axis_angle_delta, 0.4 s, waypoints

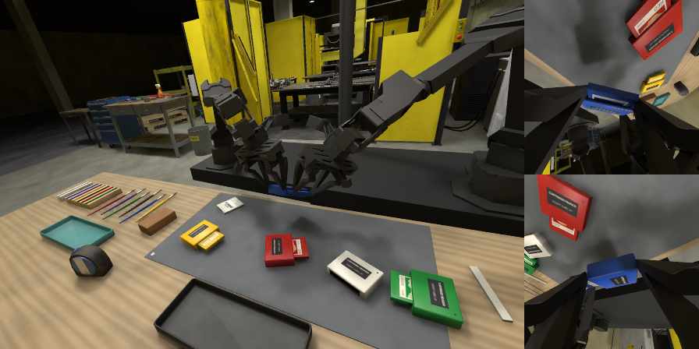R 405 -13 968, -17 32 -93, -36 -90 -25, 59. L 391 56 958, 12 -63 -76, 81 -39 45, 56. Camera 830 245 1232, -74 -51 -43, -51 85 -13

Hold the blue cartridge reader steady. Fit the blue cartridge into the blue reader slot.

right position: -0.4 -0.2 0.0; rotation: -0.87 -0.42 -0.25 4.2; gripper: 4.9
left position: -0.3 -0.3 -0.1; rotation: 0.94 -0.27 0.19 1.7; gripper: 4.6
